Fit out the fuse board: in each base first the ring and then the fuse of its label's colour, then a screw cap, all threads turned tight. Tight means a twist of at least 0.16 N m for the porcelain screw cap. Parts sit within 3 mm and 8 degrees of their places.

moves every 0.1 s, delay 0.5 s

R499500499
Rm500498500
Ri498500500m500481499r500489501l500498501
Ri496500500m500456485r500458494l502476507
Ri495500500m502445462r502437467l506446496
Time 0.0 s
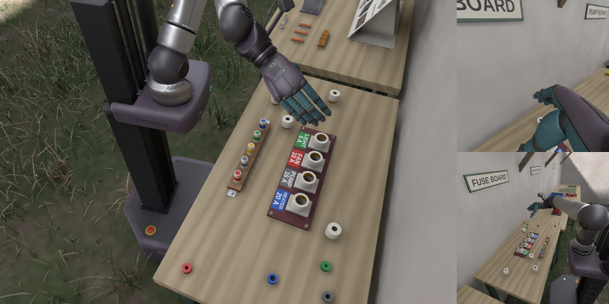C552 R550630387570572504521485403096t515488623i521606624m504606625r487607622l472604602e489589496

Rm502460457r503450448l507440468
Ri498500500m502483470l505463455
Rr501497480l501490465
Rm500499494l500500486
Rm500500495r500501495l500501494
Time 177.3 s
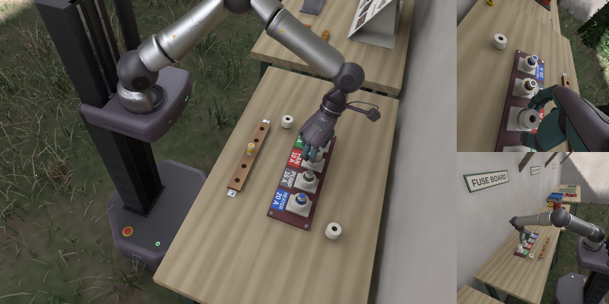C552 R567692398515598515430521432044t515518624i524576626m506576626r490541563l479539558e508607459

R500499501500423499500
R501498501500424499500
R501497501500425498500
R501496501500425498500
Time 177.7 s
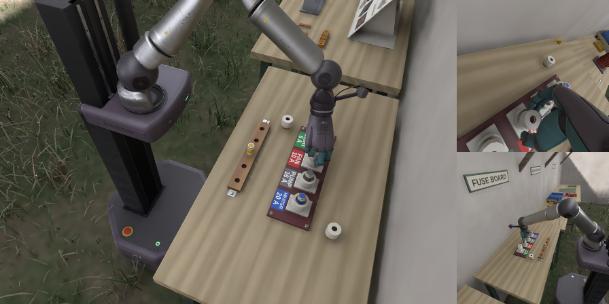C552 R567692398496598521515522404044t515518624i524576626m507576626r490541566l478539560e499594457

R500496501501424498500
R500496501501423498500e483516421
R499497501501422498500
R499497501502421498500
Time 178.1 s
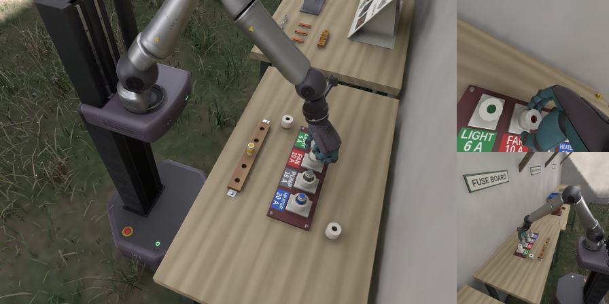C552 R567693398481597512581523446044t515518624i524576626m507576626r490540566l478539560e490583438

R498497501502421499500
R497498500502421500500
R496499500502422500500
R496499499501422500500
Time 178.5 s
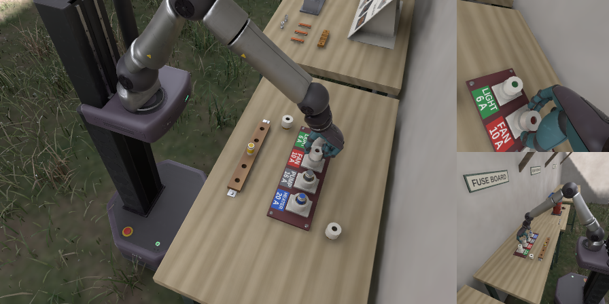C552 R567693398478597494595523522044t515518624i524576626m507576626r490540566l478539560e484583411

R496499499501422500500
R496499499500421500500
R496500499500421501500
R497500499500421501500
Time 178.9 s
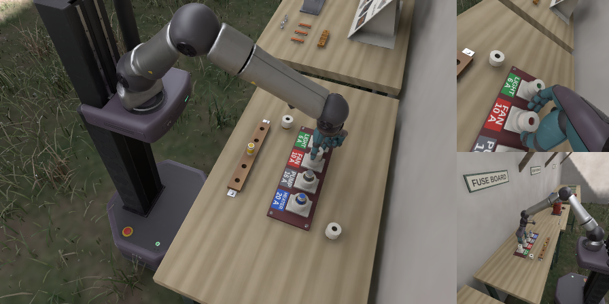C552 R567692398490598480546522586044t515518624i524576626m507576626r490540566l478539560e485593395

R497500499500422501500
R498500498500423501500
R498499499500434501500
R498500500500448501500e503515491
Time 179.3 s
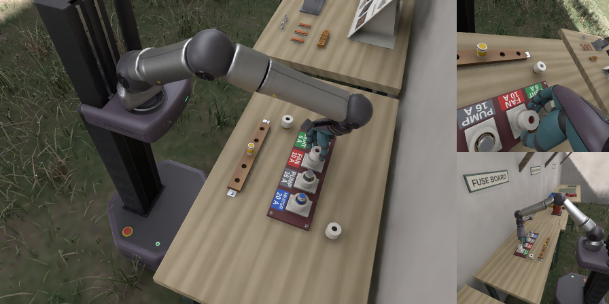C552 R567692398506598479476521595044t515518624i524576626m507576626r490540566l478539560e493604390

R498499500500464501500e498526475
R499499498500479500500
hold
hold
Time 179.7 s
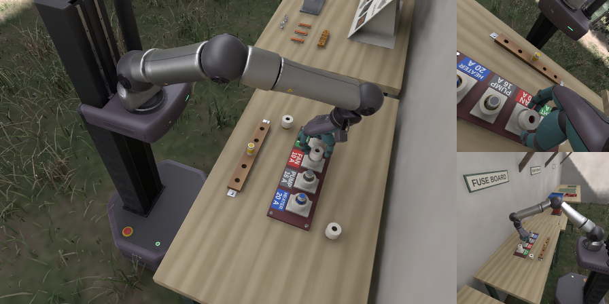C552 R567692398520598491413522545043t515518624i524576626m507576626r490540566l478539560e499609394

hold
hold
hold
hold
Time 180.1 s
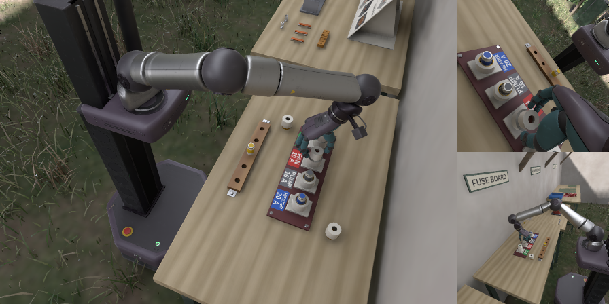C552 R567692398520598501402520500043t515518624i524576626m507576626r490540566l478539560e500614390

hold
R499500500e501504498
hold
hold
R499500500
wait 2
R499499500500504500500t500505500i500493500m500494500
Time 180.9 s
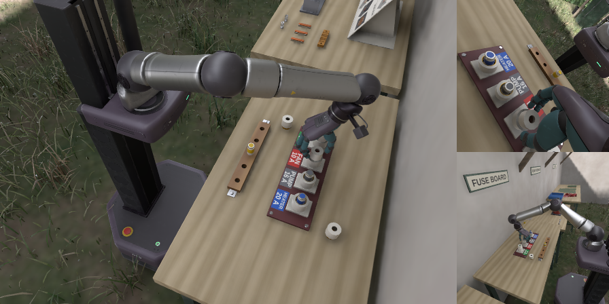C552 R567692398521598501402521497043t515518624i524576626m507576626r490540566l478539560e499615388

R499499500500509500500
R499499501500521500500t500505500i500493500m500494500
R499500501500533500500t500504500i499498500m500494500
R500500502500550500500t500504500i499498499m500499499
R500500502500563500500t500503499i499494499m500497499
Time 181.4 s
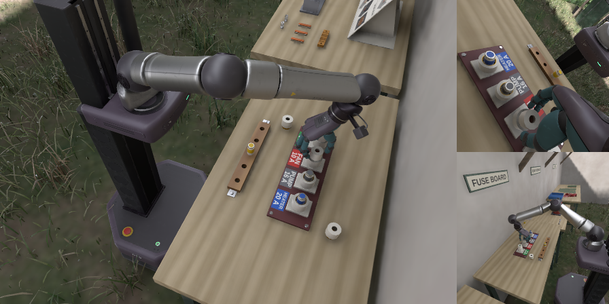C552 R567692398521598501402521497043t515518624i524576626m507576626r490540566l478539560e499616388

R500500502500573500500t501511498i499490498m499493498r500500498l501501498e484498483
R501499502500577500500t502517495i498487497m499490497r500500497
R501499501500578500500t502520495i498487497m499490497r500500497l501500497
R502499501500578500500t502520494m500490496r500500497l501500497
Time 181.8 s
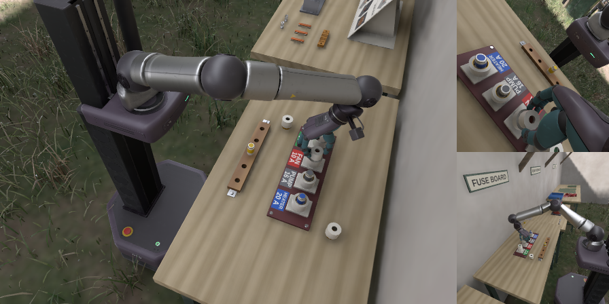C552 R567692398521598497403521514033t515523625i525570626m507570626r490540566l478539560e499616387

R502499500500579499500r500500497
R502499500500579499500t502518495i498489497m500492497r500500497l500500498
R501499499500579499500t502520495i498488497m500491497r500500497l500500498
R501499499501579499500t502518495i498489497m500492497l500500498
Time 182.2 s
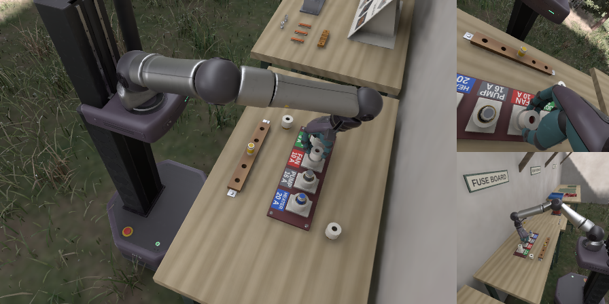C552 R567693398514598484435521573030t515524624i524569626m506569625r490540564l479540558e495616383

R501499498500579499500t502521494i498488497m500491497r500501497l500501498
R500499498500579499500l500501498
R500499498500578500500
R499499498500578499500t504521494r499501499l500501499
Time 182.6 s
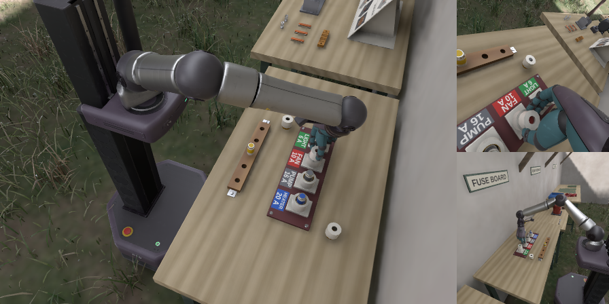C552 R567693398497598478511522597029t515524624i525568626m506569625r490540561l479540555e486607380

R499499498500577500500
R498499498499576500500
R498499498499576500500m500490497r500502499
R497499499499577500500e529501585
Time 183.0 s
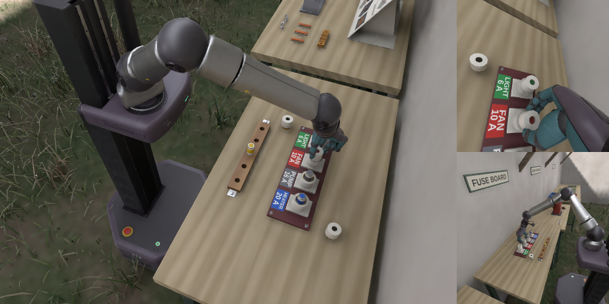C552 R567693398482598488580522556029t514524624i525568626m506569625r491541557l479540552e479593388

R497499499499578500500
R497499500499579501500
R497499500499579501500
R497498501499579501500
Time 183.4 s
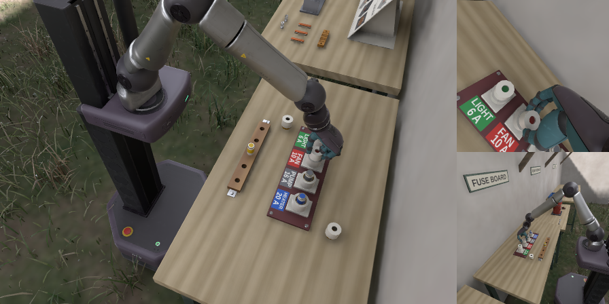C552 R567693398479598503597522488029t513524624i525568626m506569625r490541557l478541551e483582411

R497498501499579501500
R497498502499578501500
R497499502500572502500
R497499503500565501500t506520494
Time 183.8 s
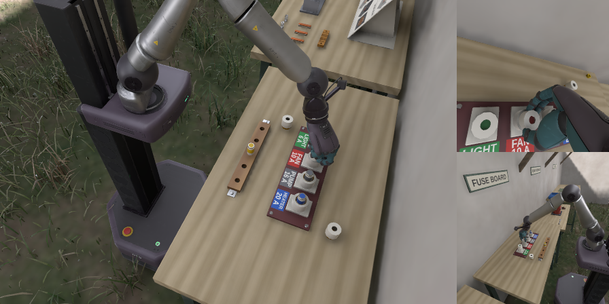C552 R567693397490598520549522415029t514524624i525568626m506569625r490543556l478541551e490583436

R497499503501561501500t509520495
R497499503501559501500
R498499503501558500500t513519495i497489497
R499499503501555500500
